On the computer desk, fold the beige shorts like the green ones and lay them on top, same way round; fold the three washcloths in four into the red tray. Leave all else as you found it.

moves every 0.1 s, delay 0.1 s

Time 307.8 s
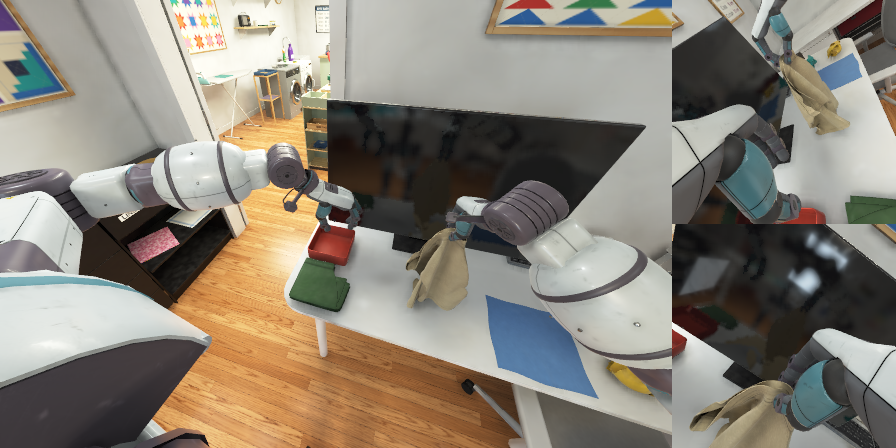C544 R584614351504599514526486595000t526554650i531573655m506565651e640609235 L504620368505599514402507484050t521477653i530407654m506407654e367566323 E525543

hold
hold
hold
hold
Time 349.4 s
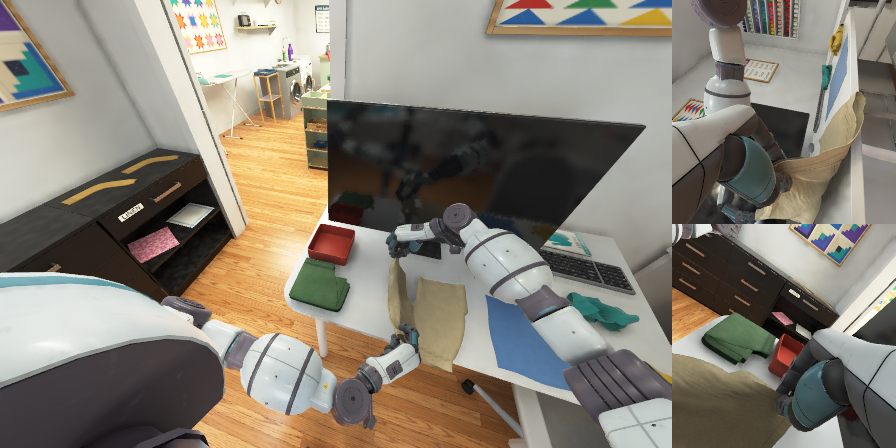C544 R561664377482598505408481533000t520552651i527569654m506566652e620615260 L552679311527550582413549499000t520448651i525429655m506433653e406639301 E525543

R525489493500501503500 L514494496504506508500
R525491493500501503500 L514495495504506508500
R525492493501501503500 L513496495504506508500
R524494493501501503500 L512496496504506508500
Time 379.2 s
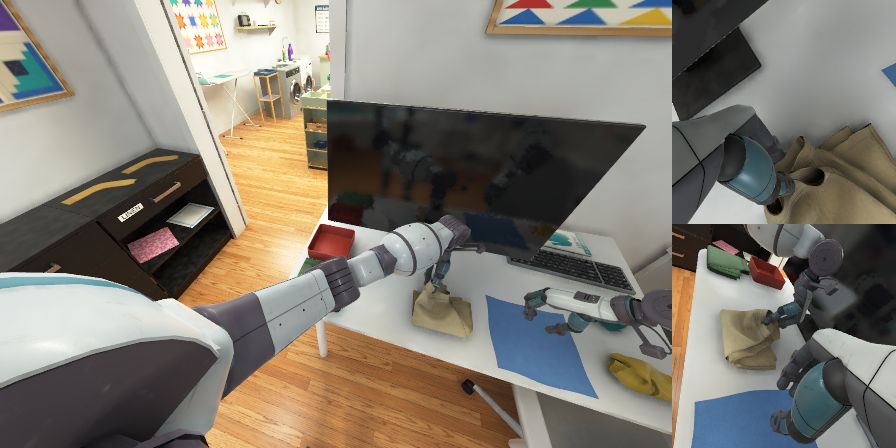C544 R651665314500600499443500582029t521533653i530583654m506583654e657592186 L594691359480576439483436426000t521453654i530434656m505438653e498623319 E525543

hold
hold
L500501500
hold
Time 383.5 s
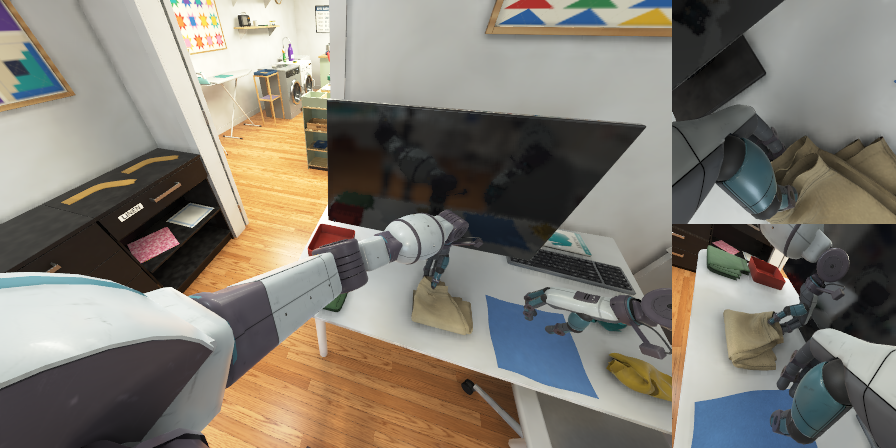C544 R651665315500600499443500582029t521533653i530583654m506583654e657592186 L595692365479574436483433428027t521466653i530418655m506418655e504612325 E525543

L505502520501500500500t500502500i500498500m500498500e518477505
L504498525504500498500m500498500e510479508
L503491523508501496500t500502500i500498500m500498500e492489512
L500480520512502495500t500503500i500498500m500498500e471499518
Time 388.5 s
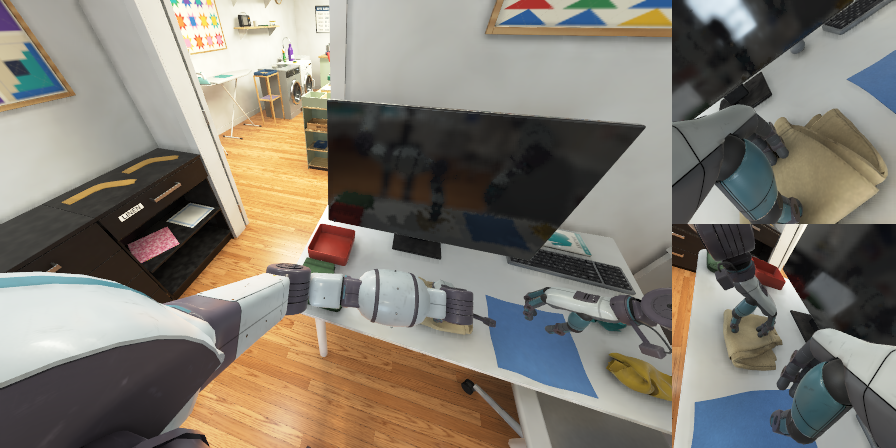C544 R651665315500600499443500582029t521533653i530583654m506583654e657592186 L593697340500600500470500405060t521482653i530401655m506401655e469632322 E525543

L496503487
L496503487t500502500i499501500
L496502489
L497502493
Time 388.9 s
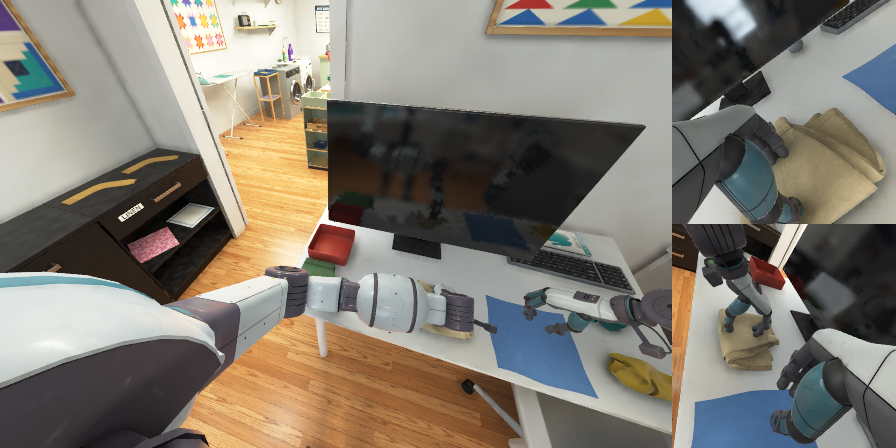C544 R651665315500600499443500582029t521533653i530583654m506583654e657592186 L592697336500600500470500405059t522481653i530401655m506401654e468633321 E525543

Lt500503500
hold
Lm499501501
R500500499t500498500i500501500m500501500 L499502499t500503500i500501499
R499499496501502499500 L498502497
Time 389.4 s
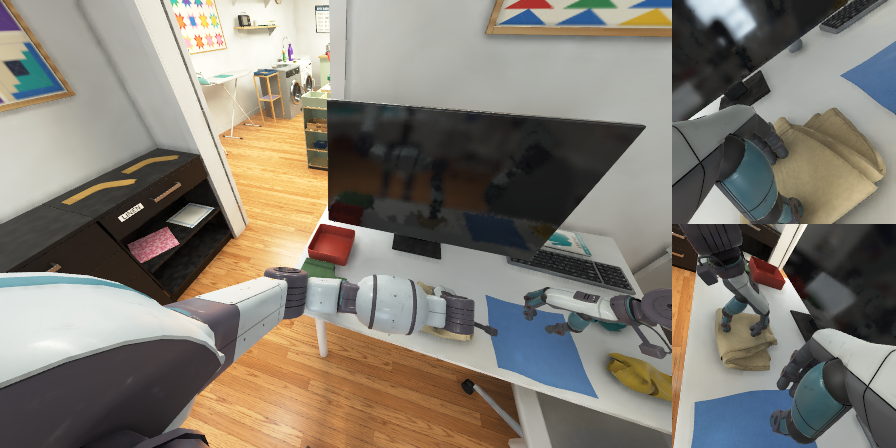C544 R651665315500600499443500582030t521533653i530584654m506583655e657592186 L592697335500600500470500405060t522482653i530402655m505402654e468634320 E525543

R497499493503504499500m500502500 L497502493
R495498489505506499500t501497500i500502500m500503500e503486478 L496502490e497502499
R493498485506507499500m500502500 L495502487e496502499
R492498482506508499500t500496500i500504500m500504500 L494502486m501500500e496503498
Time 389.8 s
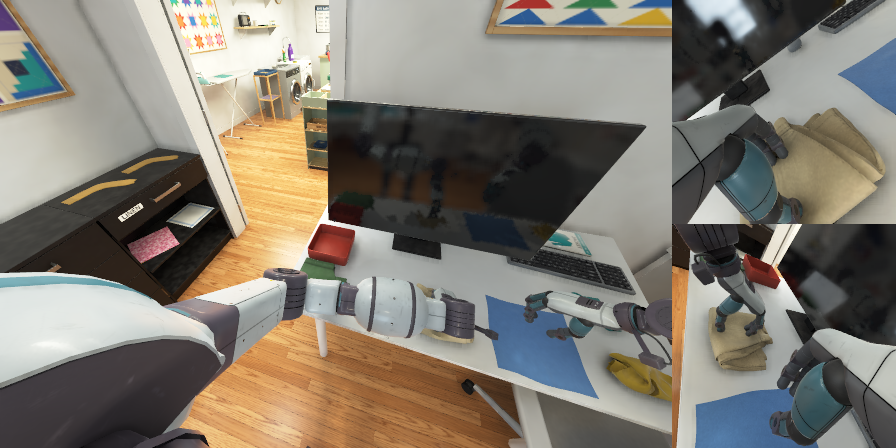C544 R649665311502600505449497586035t521530653i530586654m506586655e658587178 L591696332500600500470500405060t521482653i530402654m505402655e467634320 E525543

R492498481507508499500t500498500i500502500m500502500 L493503484i500500501e496504496
R491499481507508499500t500496500i500505500m500504500 L493502484
R491499480507509499500t500498500i500501500m500501500 L494502484i501500501
R490501479507509499500t500495500i500504500m500504500 L494503484
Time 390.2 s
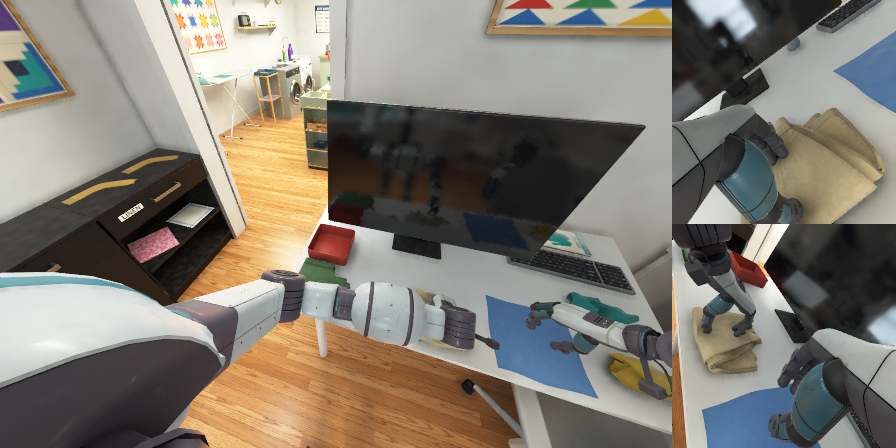C544 R646664303505599514460489591042t521527653i530590654m505590655e659579166 L588697326500600500470500405060t521482653i530402655m506401655e465636318 E525543

R491500479507508499500t500498500i500501500m500501500 L494502484t500502501m500501500
R490501479508507499500t500495500i500505500m500505500 L494502485
R489501480509506499500t500499500i500501500m500501500 L494502485
R489502482508505500500t500496500i500504500m500504500 L495503487
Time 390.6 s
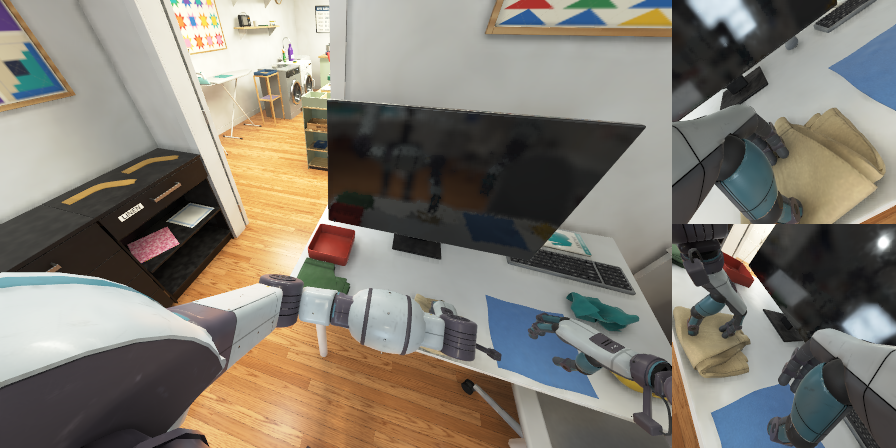C544 R642664295508597524469479593050t521523653i530593654m505593655e658569157 L586697320500600500470500405060t521482654i530402655m506402655e463638316 E525543

R490502486506504500500m500503500 L496503489i499500500e498502499
R491502488505504500500 L497502491
R492502490504503500500t500498500i500502500 L497502492m499500500
R492502491504503500500t500498500i500502500m500502500e496499489 L497502493
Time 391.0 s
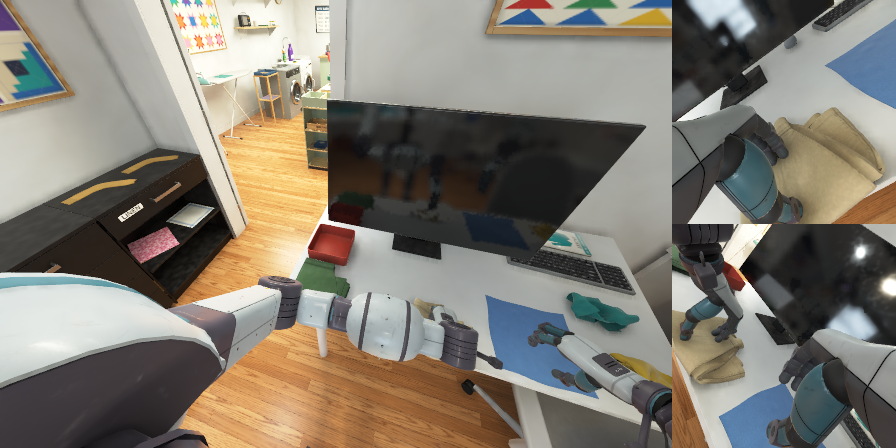C544 R638665290510595531474472593055t521521653i530596654m505596655e657566151 L585696316500600500470500405060t521482654i530402655m506402655e463638316 E525543

R493502492504503500500e495503490 L497503493
R493502492504502500500e494505488 L497502494t500503500
R493502491503502500500e492509487 L497503494
R493501492504502499500t501498500i500501500m500501500e491510484 L497502494t500503499i500501499
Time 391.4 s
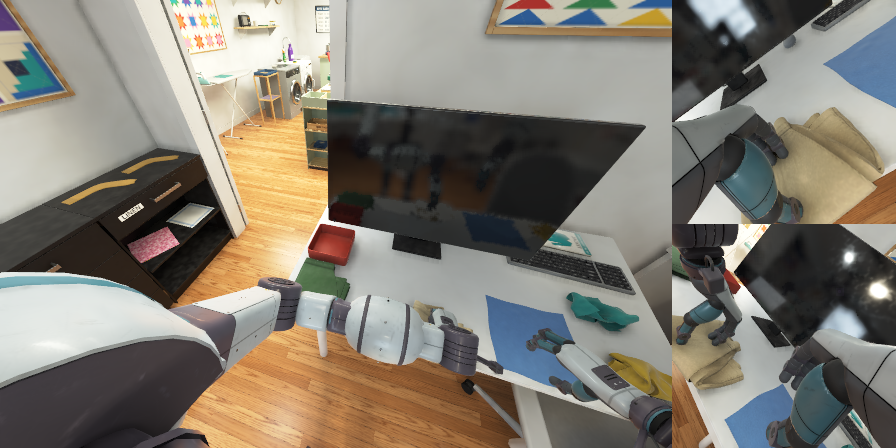C544 R635665287511593536477467592058t521519653i530597654m505598655e654568146 L584697314500600500470500405061t521483654i529402655m505402654e462639315 E525543

R492502490505503499500e487515480 L497502492
R490503489505504499500e482522474 L497502491
R490503488505504500500t500499500i500502500m500501500e478526472 L497501492t500501500m501500500
R490503488505503500500 L497502492i501500500
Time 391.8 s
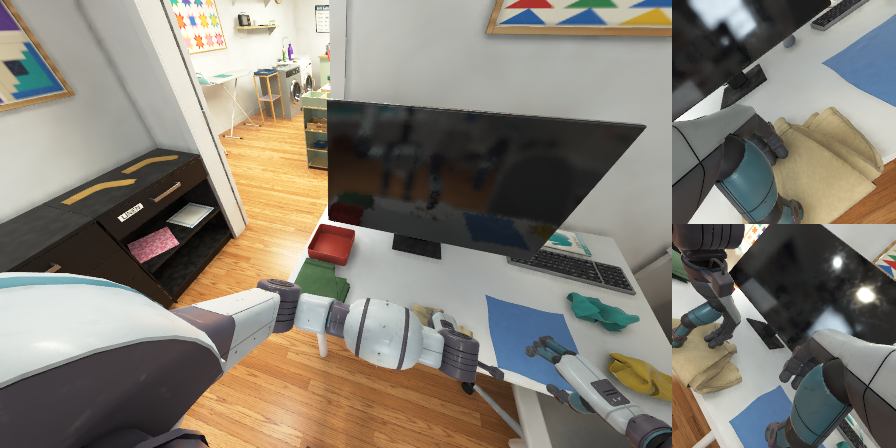C544 R631666283513590541481462590060t522518653i530598654m505599655e648576137 L583697311500600500470500405063t521485653i530402654m505402654e462640314 E525543

R492503489504503499500 L497502493t500498500m501501500
L498502495t500499500
Lt500495500i500503500
Lt500491500i499506500m500503500
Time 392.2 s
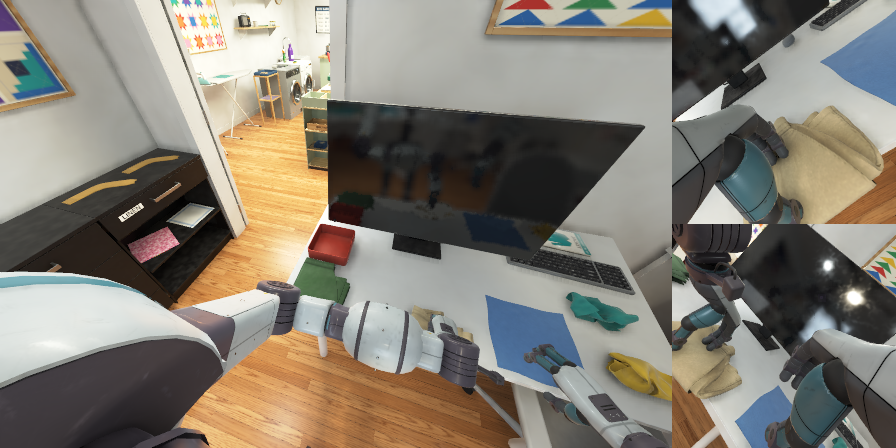C544 R629667281515588544483458589061t522517653i530599654m505599655e642582131 L582697310500600501470501405061t521483653i530402654m506402654e462640314 E525543

Lt501489499i499507500m500504499
Lt500493500
Lt500497500m500503500
R499499499 Lt500501500
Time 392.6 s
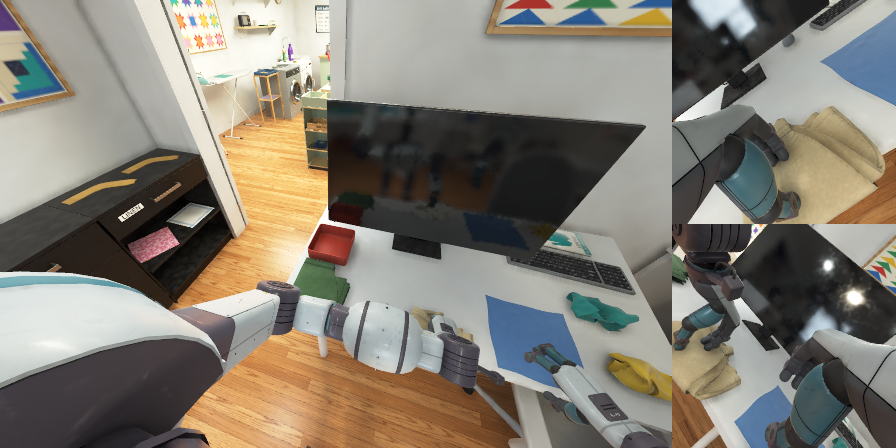C544 R629667280515589544483459589061t522517653i530599654m505599655e642581131 L582697310500600500470500405048t522474653i529407654m506405654e462640314 E525543

Lt500501500m500502501
Lm500502500
Lt500501500
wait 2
R498502498502499503500t500499500 L500496499
R495504495504499507500t500498500i499501500m501501500 L500490499t500501500i500500501
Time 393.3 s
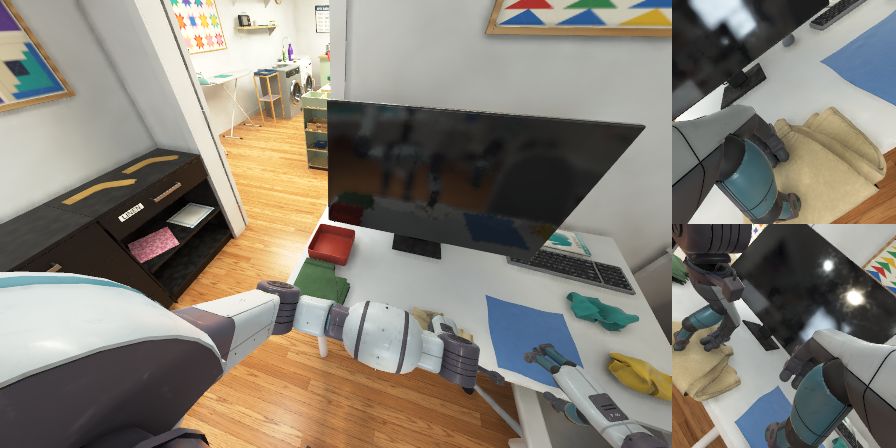C544 R629666280515589544483458589061t522517653i530599654m505599655e642582130 L582697310500600500470500405048t522476653i529408654m506407654e462640314 E525543

R493506492506498510500 L499484499t500504501i500496501m499497501
R491507490507498511500i500501500m500501500 L499480499t500503500i500497500m499498500e501496506
R489509490508498512500t500499500i500501500m500502500 L498480497502500499500t500506500i500494499m500494500e500495507
R486511490508498511500t500499500 L497482496504502498500t500501500i500499500m500499500
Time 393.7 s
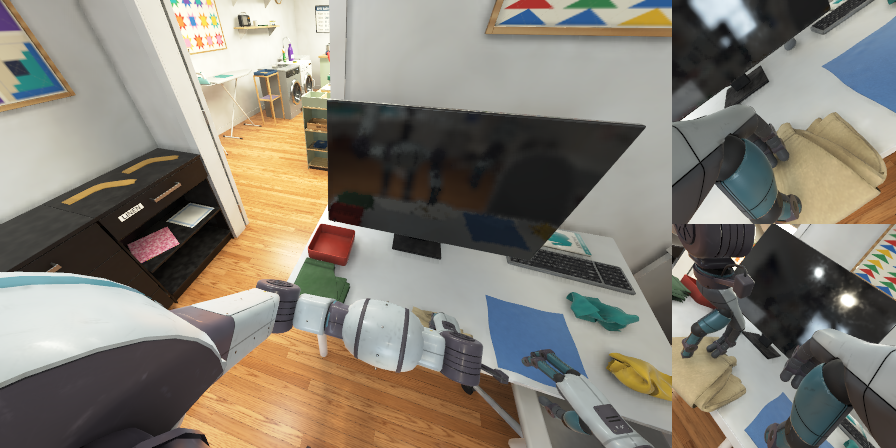C544 R625669277502586552487449585064t521516653i530600654m506600655e633590123 L582690309500600500470500405053t521479653i529405655m505405654e462639315 E525543

R485512491508499507500t500498500i500501500 L491484494508504497500t500503500i500496500m500497500
R483513492507500503500i500501500 L486485491512506495500i500499500
R481514493507500501500i500501500m500501500 L480486487514507494500t500504500i500496500m500496500
R480513493507500501500i500501500 L476487484515508494500t500501500i500499500m500499500e475496506
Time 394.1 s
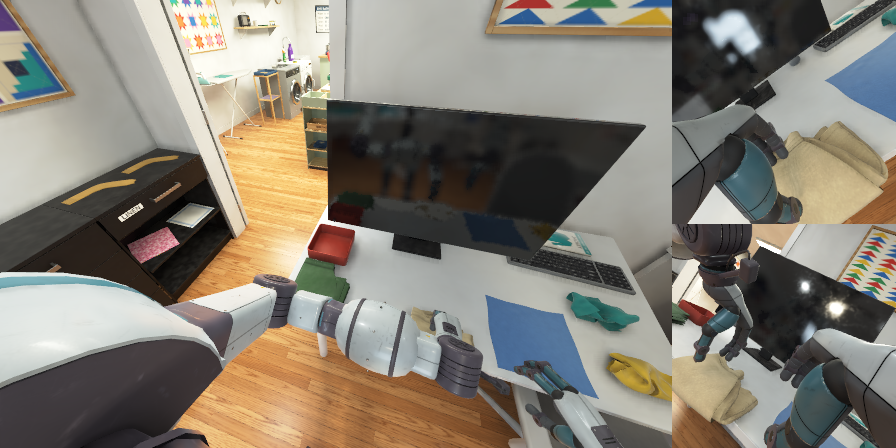C544 R619673274494580560491439579067t521514653i530601654m506601655e618603117 L578683306506599513464514408060t521482653i530402654m506402654e455638317 E525543

R480514493507501501500t500499500i500501500m500501500 L474489483515507494500t500503500i500497500m500497500e474496506
R481515494506501501500i500501500m500501500 L474492483515507493500t500501500i500499500m500499500e474497504
R482515495506501501500i500501500m500501500 L475496482515507493500t500503500i500498500m500497500e476498501
R483514496507500501500i500501500 L477498483515507494500t500501500m500499500
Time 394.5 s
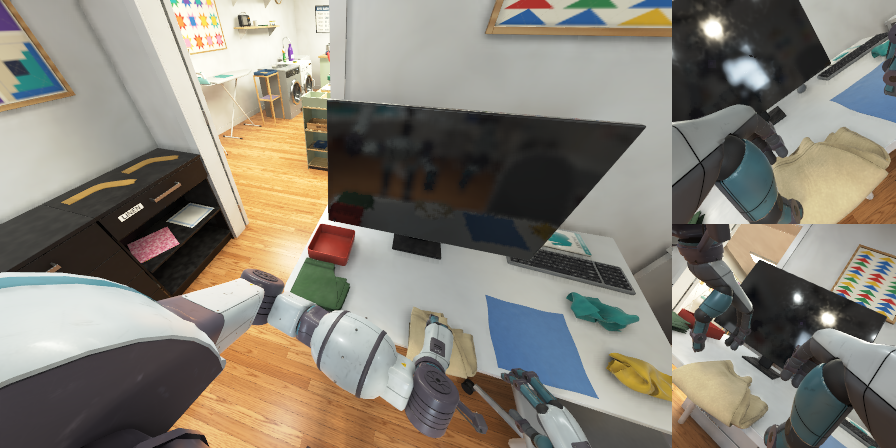C544 R611679272493573568493432573068t521513653i530602654m506603655e603615113 L568679301518593532458537417065t521484653i530399654m506399654e445636319 E525543

R484514496507500501500 L481502484514507493500t500502500i500498500m500498500
R485515496507501500500t500499500i500501500m500501500 L484506483514506491500
R486514497507501500500 L484511484514505490500t500502500e486505494
R487514497506501501500 L485514484514505490500i500499500m500499500e489505493
